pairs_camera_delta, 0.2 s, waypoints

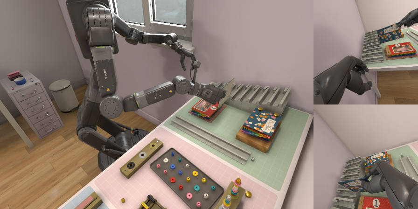R 310 -64 846, 67 -8 74, 68 47 -56, 0, tips 15 40 124, 17 52 125, 6 45 63, -10 43 56, -22 42 51. L 205 -233 1156, 12 96 26, -92 1 39, 31, tips 15 -24 124, 21 -70 125, 4 -69 125, -12 -70 122, -28 -72 109. Base. Camera 644, -7 -79 -60

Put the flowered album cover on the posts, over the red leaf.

R: position x=-28 y=+19 z=-19 rotation rx=+4.0 ry=-2.9 rz=+4.1 thumb thumb_x=+2 thumb_y=+10 thumb_z=-3 index index_x=+2 index_y=-10 index_z=-4 middle middle_x=+0 middle_y=+0 middle_z=+0 ring ring_x=+0 ring_y=+0 ring_z=+0 little little_x=+1 little_y=+0 little_z=+0 | L: position x=+0 y=+0 z=+0 index index_x=+0 index_y=+0 index_z=+0 middle middle_x=+0 middle_y=+0 middle_z=+0 little little_x=+0 little_y=+0 little_z=+0 | base forward=+0 left=+0 turn_left=+0.0
